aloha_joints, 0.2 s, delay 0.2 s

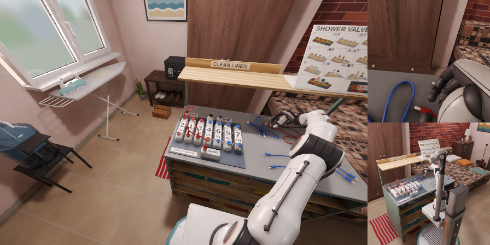R joints 34 60 49 31 54 -46, 838 -317 883, 15 42 -89, 95 -30 1, 12, tips 24 42 154, 25 90 157, 9 61 105, -14 57 94, -30 56 84. Torso joints 470. Base. Head 14 43. Camera 23 174 1541, 71 17 -69, 23 -97 0
[0.586, 1.045, 0.857, 0.542, 0.935, -0.810, 0.09, 0.024, 0.042, 0.154, 0.025, 0.090, 0.157, 0.009, 0.061, 0.105, -0.014, 0.057, 0.094, -0.030, 0.056, 0.084, 0.470, 0.000, 0.000, 0.000, 0.236, 0.757]

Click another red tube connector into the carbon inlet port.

[0.586, 1.058, 0.858, 0.558, 0.922, -0.820, 0.08, 0.024, 0.043, 0.154, 0.024, 0.089, 0.156, 0.009, 0.061, 0.105, -0.014, 0.058, 0.093, -0.030, 0.056, 0.084, 0.470, 0.000, 0.000, 0.000, 0.236, 0.757]
